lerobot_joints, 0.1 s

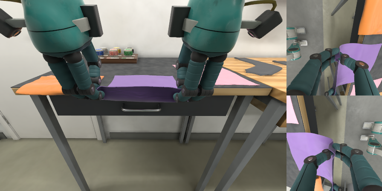R joints 100 53 -71 136 -109 93 103, 384 -77 842, 25 2 -97, -97 -4 -25, 0, tips 0 -6 144, 12 3 144, -12 5 145. L joints 99 55 -70 139 -109 95 104, 380 95 843, 26 0 -97, 97 0 26, 0, tips 0 12 143, 12 5 144, -12 3 145. Torso joints 391. Base. Head 0 29. Camera 187 0 943, 88 0 -48, 0 -100 0
{"right_j1.pos": 100.4, "right_j2.pos": 52.9, "right_j3.pos": -70.9, "right_j4.pos": 136.1, "right_j5.pos": -108.7, "right_j6.pos": 93.4, "right_j7.pos": 102.5, "right_grip.pos": 0, "right_thumb_x.pos": 0.0, "right_thumb_y.pos": -5.8, "right_thumb_z.pos": 144.2, "right_index_x.pos": 11.5, "right_index_y.pos": 2.8, "right_index_z.pos": 144.4, "right_middle_x.pos": -11.5, "right_middle_y.pos": 4.5, "right_middle_z.pos": 145.0, "left_j1.pos": 99.2, "left_j2.pos": 55.4, "left_j3.pos": -70.1, "left_j4.pos": 138.7, "left_j5.pos": -109.0, "left_j6.pos": 94.6, "left_j7.pos": 104.5, "left_grip.pos": 0, "left_thumb_x.pos": 0.0, "left_thumb_y.pos": 11.9, "left_thumb_z.pos": 143.5, "left_index_x.pos": 11.5, "left_index_y.pos": 4.9, "left_index_z.pos": 143.9, "left_middle_x.pos": -11.5, "left_middle_y.pos": 2.6, "left_middle_z.pos": 144.9, "t1.pos": 391.1, "forward.pos": 0.0, "left.pos": 0.0, "turn_left.pos": 0.0, "pan.pos": 0.0, "tilt.pos": 28.6}

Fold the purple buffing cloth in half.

{"right_j1.pos": 101.9, "right_j2.pos": 53.8, "right_j3.pos": -69.0, "right_j4.pos": 134.6, "right_j5.pos": -105.9, "right_j6.pos": 93.8, "right_j7.pos": 100.5, "right_grip.pos": 0, "right_thumb_x.pos": 0.0, "right_thumb_y.pos": 19.1, "right_thumb_z.pos": 128.2, "right_index_x.pos": 11.5, "right_index_y.pos": -13.9, "right_index_z.pos": 134.6, "right_middle_x.pos": -11.5, "right_middle_y.pos": -15.1, "right_middle_z.pos": 134.4, "left_j1.pos": 100.8, "left_j2.pos": 56.1, "left_j3.pos": -68.2, "left_j4.pos": 137.2, "left_j5.pos": -105.9, "left_j6.pos": 95.0, "left_j7.pos": 102.6, "left_grip.pos": 0, "left_thumb_x.pos": 0.0, "left_thumb_y.pos": -11.6, "left_thumb_z.pos": 129.9, "left_index_x.pos": 11.5, "left_index_y.pos": 21.3, "left_index_z.pos": 133.4, "left_middle_x.pos": -11.5, "left_middle_y.pos": 21.4, "left_middle_z.pos": 133.2, "t1.pos": 391.2, "forward.pos": 0.0, "left.pos": 0.2, "turn_left.pos": 0.0, "pan.pos": -0.1, "tilt.pos": 28.6}
